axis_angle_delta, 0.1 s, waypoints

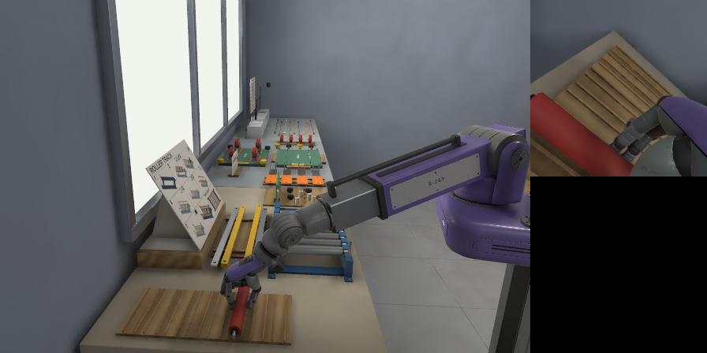R 625 346 39, 0 -1 -100, 97 22 0, 24, tips 15 28 122, 24 67 123, 6 67 123, -8 30 74, -17 31 65. Base. Camera 326 1148 633, 27 -92 -29, -96 -29 1

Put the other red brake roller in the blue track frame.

position: -1.6 0.6 6.5; rotation: -0.01 -0.01 1.00 14.4; gripper: 0.9; thumb: 0.3 2.3 -0.8; index: -0.1 -1.3 -0.3; middle: -0.1 -1.0 -0.4; ring: 0.0 -0.1 -0.5; little: 0.1 -0.1 -0.5
base: 0.0 0.0 0.0
